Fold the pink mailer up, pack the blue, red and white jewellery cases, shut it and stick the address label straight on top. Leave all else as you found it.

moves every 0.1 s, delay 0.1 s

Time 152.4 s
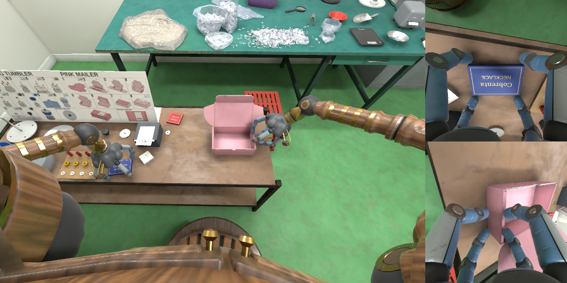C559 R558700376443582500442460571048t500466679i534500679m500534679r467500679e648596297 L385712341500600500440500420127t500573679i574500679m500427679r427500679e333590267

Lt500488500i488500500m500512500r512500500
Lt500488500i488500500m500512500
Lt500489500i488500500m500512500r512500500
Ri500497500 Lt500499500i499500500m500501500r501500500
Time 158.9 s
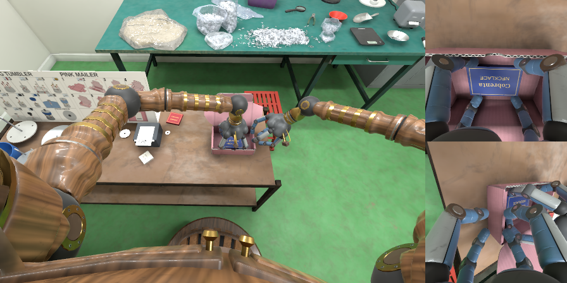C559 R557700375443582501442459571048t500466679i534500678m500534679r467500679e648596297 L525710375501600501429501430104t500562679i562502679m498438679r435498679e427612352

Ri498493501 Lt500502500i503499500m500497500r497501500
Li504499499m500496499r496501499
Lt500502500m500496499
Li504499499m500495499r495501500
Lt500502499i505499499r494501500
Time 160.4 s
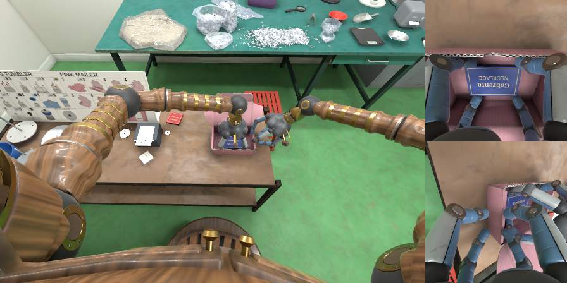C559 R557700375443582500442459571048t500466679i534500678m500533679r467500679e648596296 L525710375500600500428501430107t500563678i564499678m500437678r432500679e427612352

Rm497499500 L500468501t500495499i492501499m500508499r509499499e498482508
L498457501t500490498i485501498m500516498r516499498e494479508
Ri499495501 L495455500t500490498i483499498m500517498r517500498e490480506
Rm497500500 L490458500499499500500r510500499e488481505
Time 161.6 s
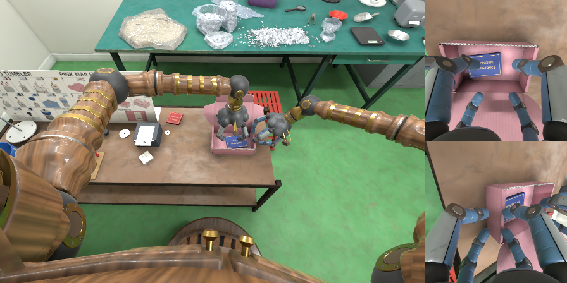C559 R557699375442581500443459571047t500466679i533498679m499533679r467500679e648596296 L522688375500600500429500429092t500556679i555500679m500444678r445500679e421600355

Rm499501501
R500501499 L489498500500499500500
Ri499498500 L457495502500494500500
Ri499498500m500502500 L426492505500490499500e433497481
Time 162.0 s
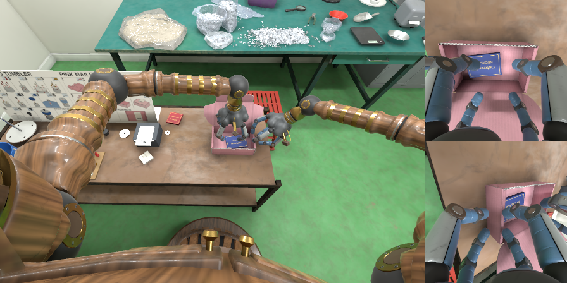C559 R556699375442581500443459571047t500466679i534498679m499533679r467500679e648596296 L514687376499600500432500427092t500556679i555500679m500444679r445500679e413600353

L420492505500489499500e429494476
Ri499499500 L429495504500490500500e442494476
L438498506499490500500e453496476
Rm501500500 L442499511499490501500e459496477
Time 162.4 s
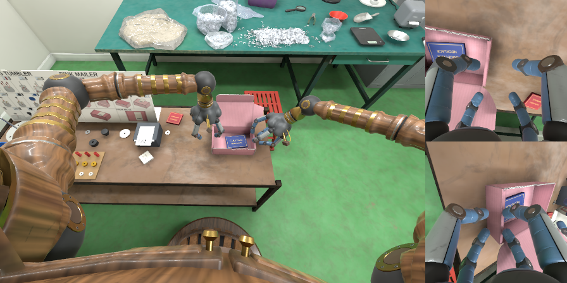C559 R557699375442582500442459571049t500466679i533498679m499535679r467500679e649596296 L486685378501600501443501418092t500556679i555500679m500444679r445500679e386597342

Ri500499500m501499500 L446499520499488501500e469496481
Ri500499500 L452499531499486501500e480497487
L459500541500485500500e491497494
Ri500500499 L464504546500485500500
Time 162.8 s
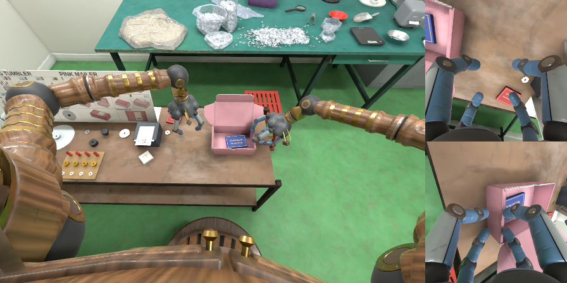C559 R557699375442582500442460571049t500466679i534499679m500534679r467500679e649596296 L464684389501600500460500408092t500556679i555500679m500444679r445500679e375595336

L466511547500488501500
L469519546501493501500
Ri499500500 L474522539501496501500e513507507
L481519529e513506507
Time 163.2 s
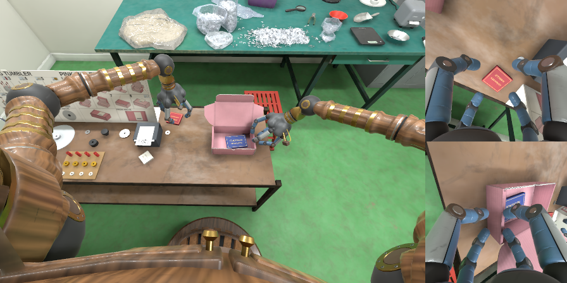C559 R557699375443582500442460571048t500466679i534499678m500534679r467500679e649596296 L448692411501600499475499403092t500556679i555500679m500444679r445500679e378598337

L489512517502500500500e509505504
Ri499501501 L496505505
Rm500499499 L500500500
hold
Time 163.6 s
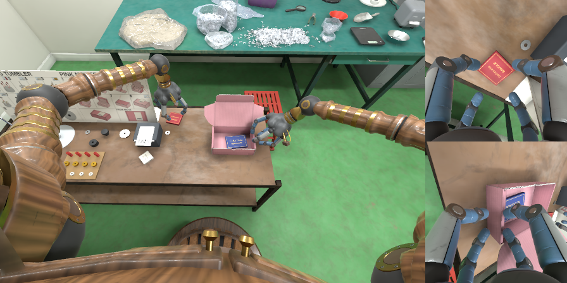C559 R557700375443582500442460571048t500466679i534499679m500534679r467500679e648596296 L445695416501600500475500403092t500556679i555500679m500444679r445500679e380599338

hold
Rm499499500
hold
L502499498
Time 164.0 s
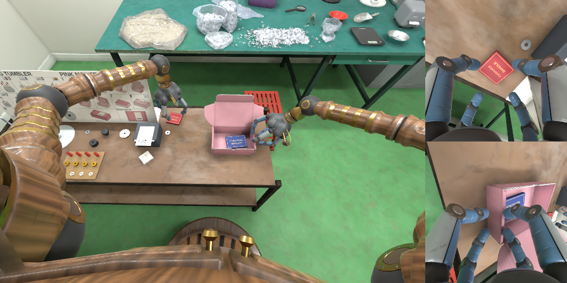C559 R557700375442582500442460571048t500466679i534500679m500534679r467500679e648596296 L445695416501600500475500403092t500556679i555500679m500444679r445500679e380599338

hold
Rm499500500
hold
hold
L500506500
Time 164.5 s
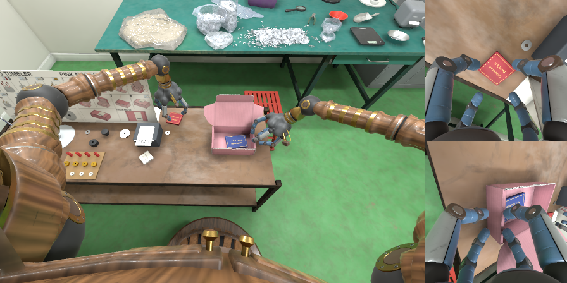C559 R557700375442582500442460571048t500466679i534500679m500534679r467500679e648596296 L446695416501600500475500403092t500556679i555500679m500444679r445500679e380599338

Ri500500499 L500514501
R500501499 L500522502
L499526502
R500503498501501498500 L499526501e511512502
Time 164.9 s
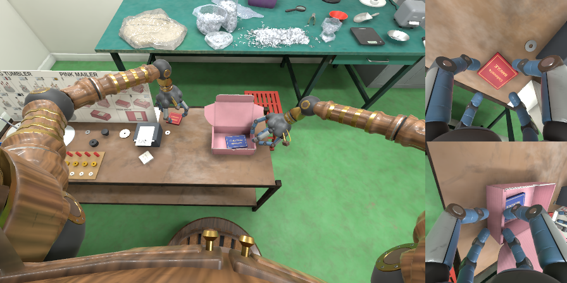C559 R557700375442582500442460571048t500466679i534500678m500534679r467500679e648596296 L445704417501600500475500403092t500556679i555500679m500444679r445500679e383604338

R500504497501502498500 L499522500
R500504497500502498500 L500516499
R501505498i499498501 L500510499
L500505499
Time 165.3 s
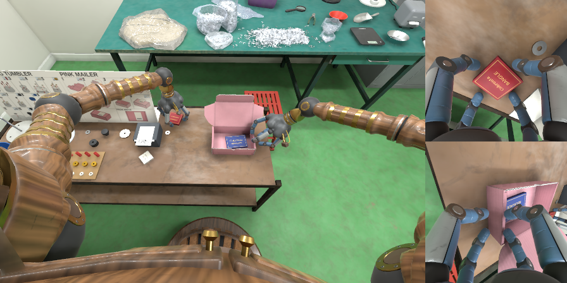C559 R557701375444583502443460572050t500466679i534502678m501536679r467500679e649595296 L445712418500600500475500403092t500556679i555500679m500444679r445500679e385608338

Ri499497501m497497500
R500505498500500498500i499496501
Rm497496500 Lt500495500i495500500m500505500r505500500
Ri499495501m497495499 Lt500489500i489500500m500511500r511500500
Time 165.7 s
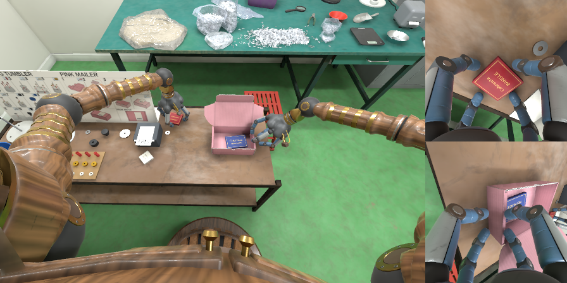C559 R557700375444583502443460572050t500466679i534502679m501536679r467500679e649595296 L445712418500600500475501403090t500555679i555500679m500445679r445500678e386608338

Rm496495499 Lt500488500i488500500m500511500
Lt500488500i488500500m500511500r512500500
Ri499494501m496495499 Lt500499500i499500500m500501500r501500500
Rm496494499 Lt500496498i496500498m500507498r507500498
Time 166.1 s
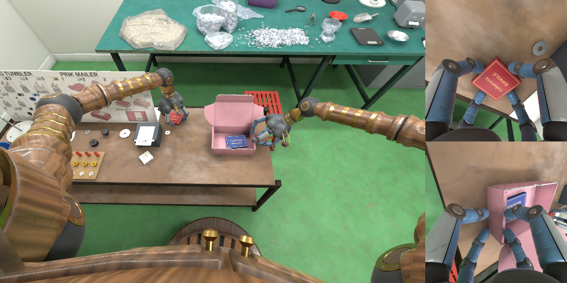C559 R557700375444583502443460572050t500466679i534502679m501535679r467500679e649595296 L445712418500600500475500403074t500547680i546500679m500453679r452500679e386608339

Rm496494498 Lt500492496i490500495m500513495r512500495
Ri499493500 Lt500490496i487500495m499515495r515500495
Li488500496
Lm499513496r513500496
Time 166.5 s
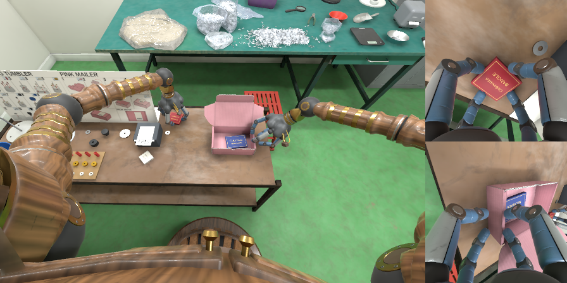C559 R557700375444583502443460572048t500466679i534500679m500534679r467500679e649595296 L445712418500600500475500403073t500546678i545500678m500454678r453500678e386608338

Rm496495499 Li489500497
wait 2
Ri499494501 L501494499
L503484498
Rm495495498 L508470494500499500500e494486503
L514461488e493481504
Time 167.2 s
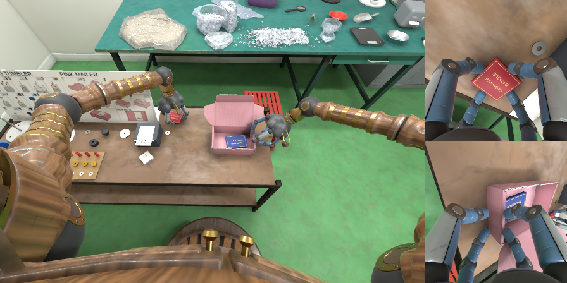C559 R557700375444583502443460572048t500466679i534500679m500534679r467500679e649595296 L446708417500600500475500403073t500546678i546500678m500454678r453500678e384605338

Ri499494501 L520457481500501500500e492481503
L525458473500502500500e493483502
L527467465499505500500e494488500
Ri500493500 L528477458499509500500e496492500
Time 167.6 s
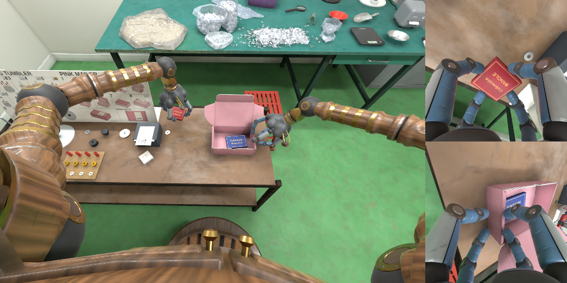C559 R557700375444583501443460572048t500466679i533500679m500534679r467500679e649595296 L456690408500600501474501404073t500546678i545500678m500454678r453500678e379597338

R501506498m496495499 L529488452499513500500m498514496e498499499
L531493450499515500500e501500501
L535497454499516500500e509501506
Ri500494501 L540498461499517500500e518502512
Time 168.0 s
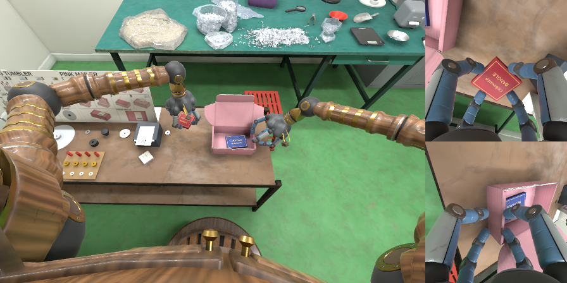C559 R557700375444583502443460572048t500466679i533500679m500534679r467500679e649595296 L469685387500600502455501411072t500546678i545500678m500454678r453500678e379596338

L548499469498518500500e529504518
Ri501494501 L553501477499517500500e539503523
L557502484499515500500e545503524
L558502490499511500500e550504523
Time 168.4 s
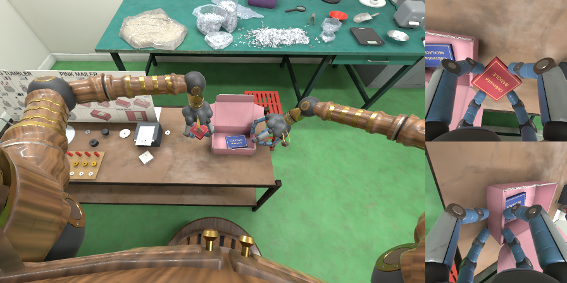C559 R557700375444583502443460572048t500466679i534500679m500533679r467500679e649595296 L490685375500600501434501425072t500546678i545500678m500454678r453500678e394597347

L559502495500506499500e553506520
Rm496496499 L559503498500503499500e554508516
L554506500e552508512
L547509502e547508508
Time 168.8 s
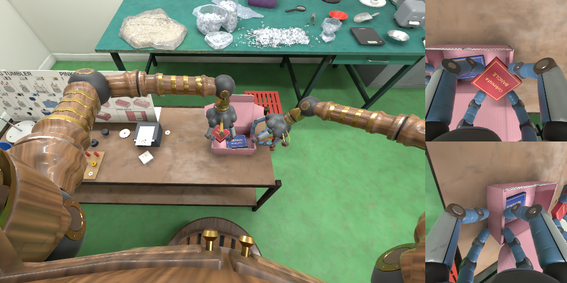C559 R557700375444583502443460572048t500466679i534500679m500533679r467500679e649595296 L515687373500600499427499431072t500546678i545500678m500454678r453500678e417599355

L534510503e534507504
L521510502
Ri500494501 L508506501
L501502500
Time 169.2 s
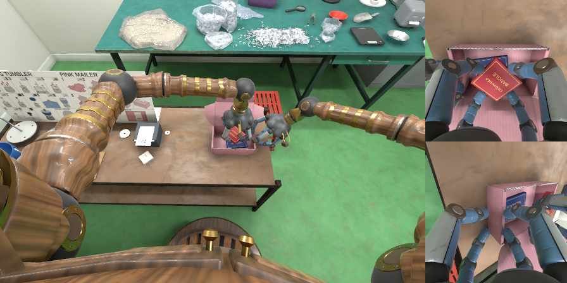C559 R557700375444583502443460572048t500466679i534500679m500534679r467500679e648595296 L529691374500600499427499431072t500546678i545500678m500454678r453500678e428602356

Rm495496499
hold
Ri500494501
hold
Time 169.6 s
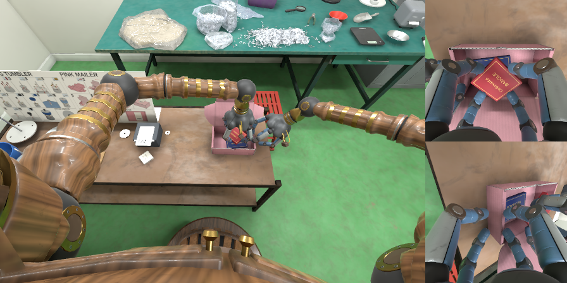C559 R557700375444583502443460572048t500466679i534500679m500534679r467500679e648595296 L529691374500600500427500431072t500546678i545500678m500454678r453500678e428602356

L498499500
hold
L498499500
hold
Ri499494500m495497499 L499500500
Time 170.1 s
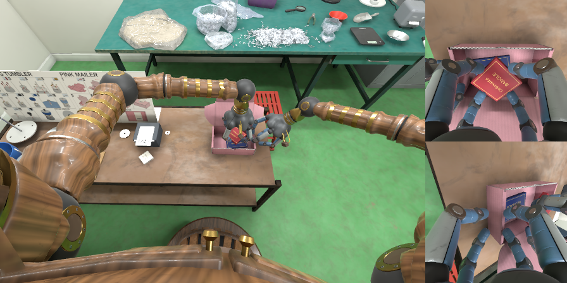C559 R557700375444583502443460572048t500466679i534500679m500534679r467500679e649595296 L528691374500600500427500431072t500546678i545500678m500454678r453500678e427602356

hold
L500504500
L500511501
L501519502
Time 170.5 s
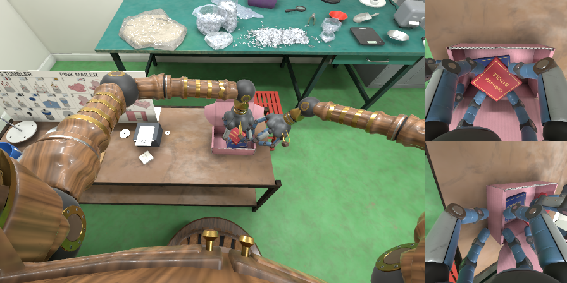C559 R557700375444583502443460572048t500466679i534500679m500534679r467500679e649595296 L529695375500600500427500431072t500546678i545500678m500454678r453500678e428603355

L501525502501501500500
L501526501e507511497
L500521500e506508498
L500515500
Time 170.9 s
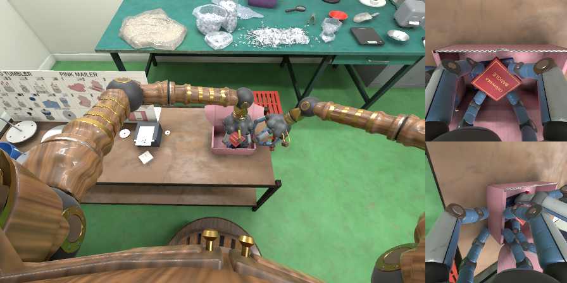C559 R557700375444583502443460572048t500466679i534500679m500534679r467500679e649595296 L529704376500600500427500432072t500546678i545500678m500454678r453500678e430608354

L499511499i490500497m498514495r514500496
Ri499495501 L499507499t500495499i495500499m499507498r507500498
Lt500499500i499500500m500501500r501500500
Rm495497500 Lt500501500i501500500m500499500r499500500
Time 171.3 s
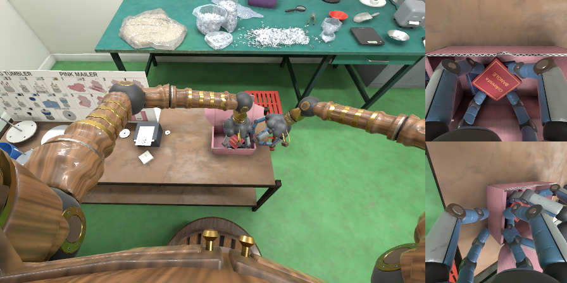C559 R557700375444583502443460572048t500466679i534500679m500534679r467500679e649595296 L529708376500600500427500432075t500547679i546500678m500453679r452500679e431610353

Lt500501500i502500500m500498500r499500500
Lt500502500i502500500m500498500r498500500
Lt500503500i503500500m500498500r498500500
hold
Li502500500m500498500
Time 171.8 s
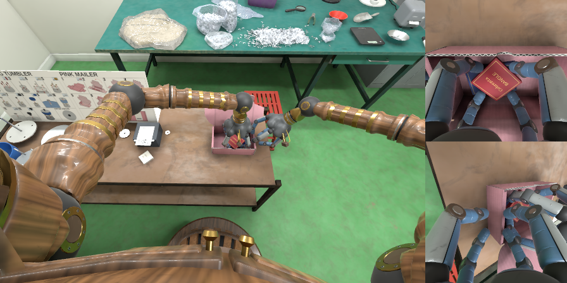C559 R557700375444583502443460572048t500466679i534500679m500534679r467500679e649595296 L529708376500600501427501432082t500551679i551500679m500449679r449500679e431610353

hold
Rm495497499 Li501500500
Lm500499500
hold
Lm500499500
Ri499494500
Lm500498500
L499495500
L499488500
L498477499t500495500i495500500m500506500r505500500
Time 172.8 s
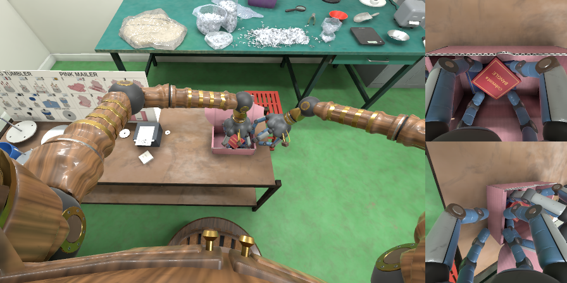C559 R557700375444583502443460572048t500466679i534500679m500534679r467500679e649595296 L529705376500600501427501432084t500551679i551500679m500448679r449500679e430609354

Rm495498499 L495467498t500489500i489500500m500512500r511500500e493483506
L488462496t500488500i489500500m500512500r512500500e485479506
Ri500494501 L479462495t500488500i488500500m500512500r512500500
L466471491501500500500t500488500i488500500m500512500r512500500
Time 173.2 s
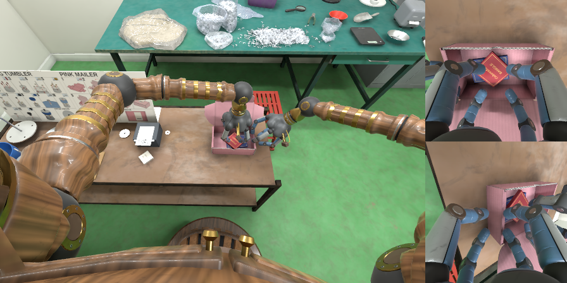C559 R557700375443582501443460572048t500466679i534500679m500534678r467500679e648595296 L522688374501600502427502432055t500536679i538500679m500462679r463500679e422601356

L453485487502500500500t500488500i488500500m500512500r512500500e454492492
L445495484502499500500t500488500i488500500m500513500r512500500e448495486
L441499483503499500500t500495500i493500500m500508500r507500500e445496481
L440500483503499501500t500496500i494500500m500506500r506500500e445495478
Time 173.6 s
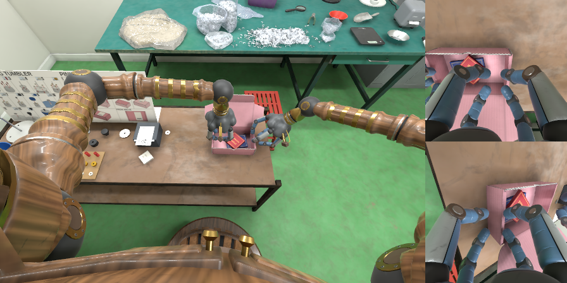C559 R557700375444583501443460572048t500466679i534500679m500534678r467500679e649595296 L502686368501600506427505431030t500524679i526500679m500474679r474500679e399598350

L440501482503499501500t500498500i497500499m500503499r503500499e446495474
Rm495497500 L441501482503500501500t500494497i493500496m500507496r507500496e446494470
L441502482503500501500t500498499i497500499m500503499r503500499e448492467
L442503481503499501500t500496498i493500497m500507497r507500497e448491463
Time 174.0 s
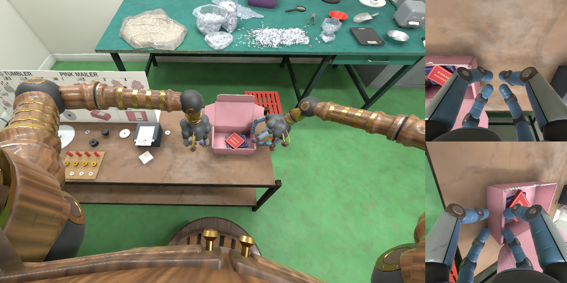C559 R557700375444583501443460572048t500466679i534500679m500534679r467500679e649595296 L476686361501599512428509432020t500520677i520500677m500480677r480500677e375595336

L442504480504499500500t500494498i490500496m500510496r510500496e451491458
L443505479504499500500t500493496i489500494m500512494r512500494e453490454
Rm495498500 L443507478504499501500t500504502i506500503m500494503r494500503e455488451
L443507478504499501500i509500505e459486448
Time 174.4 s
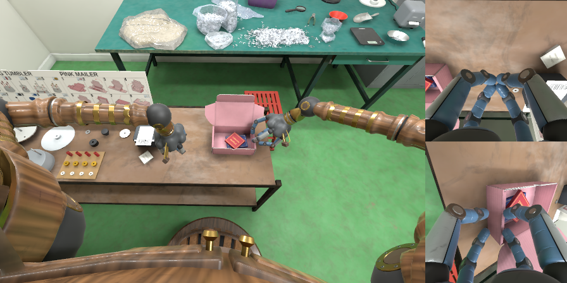C559 R557700375444583502443460572048t500466679i534500679m500534679r467500679e649595296 L451689353501598519429514431009t500515675i513500674m500487674r487501674e353590315

L444507478504499501500e461485444
L444509482504499500500e467484443
L445514487
Rm496498500 L452516493501500501500
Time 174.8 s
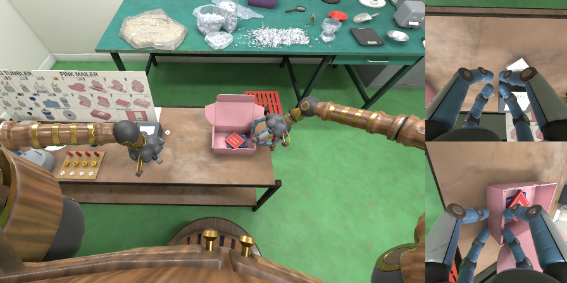C559 R558700375444583502443460572048t500466679i533500679m499534679r467500679e649595297 L426693346501597524429518431023t500521679i521500678m500479678r479500678e338583290

L463515498
L477510500
hold
L499500500
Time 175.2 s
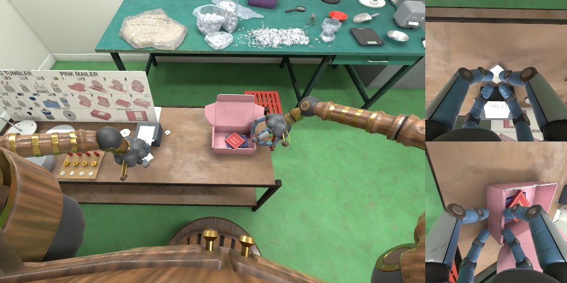C559 R558700375444583502443460572048t500466679i533500679m500534679r467500679e649595297 L415698345500597524429517432023t500521679i521500678m500478678r478500678e335581282

hold
hold
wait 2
Ri501495501 L502499499
hold
